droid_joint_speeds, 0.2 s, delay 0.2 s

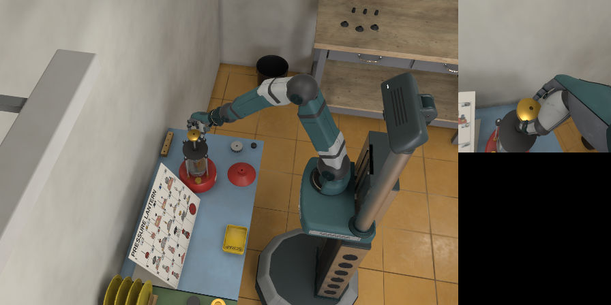R joints 19 22 118 -5 30, 606 -154 337, 28 23 -93, 74 -67 6, 34, tips 15 14 124, 15 80 125, 7 45 66. Torso joints 785. Base. Camera 280 920 1763, 10 -57 -81, -99 -16 0

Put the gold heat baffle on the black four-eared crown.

[0.00, 0.08, 0.02, -0.10, 0.00, 0.81, 0.000, 0.000, 0.000, 0.000, 0.000, 0.000, 0.000, 0.000, 0.000, 0.000, 0.000, 0.000, 0.00]
